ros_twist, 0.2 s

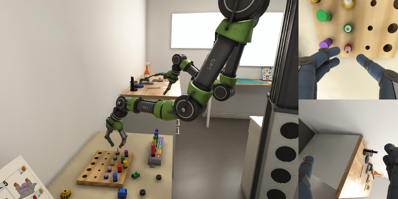R 568 -374 320, 80 -25 -54, 52 -16 84, 126, tips 0 -75 146, 12 74 147, -12 74 147. L 612 135 85, -6 -1 -100, 97 24 -6, 30, tips 0 24 146, 12 -23 147, -12 -23 147. Base. Camera 73 889 594, 40 -87 -28, -91 -42 0

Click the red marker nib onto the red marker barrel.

right_twist: {linear: {x: 0.000, y: 0.000, z: 0.000}, angular: {x: 0.00, y: 0.00, z: 0.00}}
right_gripper: {position: 0.126}
right_thumb: {thumb_x: 0.000, thumb_y: 0.000, thumb_z: 0.000}
right_index: {index_x: 0.000, index_y: 0.000, index_z: 0.000}
right_middle: {middle_x: 0.000, middle_y: 0.000, middle_z: 0.000}
left_twist: {linear: {x: 0.000, y: -0.004, z: -0.058}, angular: {x: 0.00, y: 0.00, z: 0.00}}
left_gripper: {position: 0.024}
left_thumb: {thumb_x: 0.000, thumb_y: -0.031, thumb_z: 0.000}
left_index: {index_x: 0.000, index_y: 0.029, index_z: 0.000}
left_middle: {middle_x: 0.000, middle_y: 0.026, middle_z: 0.001}
cmd_vel: {linear: {x: 0.000, y: 0.000}, angular: {z: 0.00}}
